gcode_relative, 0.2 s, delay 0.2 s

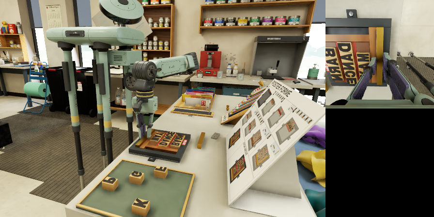R 465 -424 39, 1 0 -100, -100 1 -1, 16. Base. Camera 749 -1104 365, -29 91 -29, 95 31 2

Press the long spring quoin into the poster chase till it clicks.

G91 G1 X0.1 Y-0.1 Z-7.7 A0.0 B0.0 C0.0 S6.6
